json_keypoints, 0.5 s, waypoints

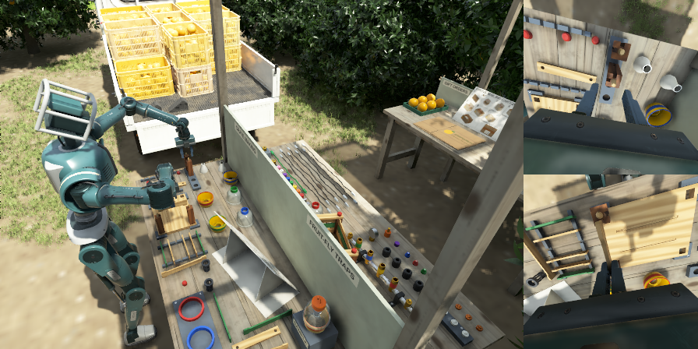R 367 -115 179, 0 0 -100, 1 100 0, 5. L 543 290 172, -1 -1 -100, 100 -3 -1, 44. Base. Camera 268 -1409 1297, 33 72 -61, 91 -41 0
{"right": {"points": [367.4, -114.6, 298.8, 366.8, -127.5, 178.9, 366.9, -102.7, 178.7]}, "left": {"points": [544.1, 291.0, 292.5, 574.8, 289.5, 172.2, 511.2, 291.1, 172.8]}, "base": [0.0, 0.0, 0.000]}

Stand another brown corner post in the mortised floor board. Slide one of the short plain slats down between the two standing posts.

{"right": {"points": [367.7, -114.8, 299.2, 367.0, -125.4, 179.3, 367.2, -105.4, 179.2]}, "left": {"points": [547.8, 296.5, 292.8, 578.9, 295.4, 172.7, 516.1, 296.7, 172.9]}}
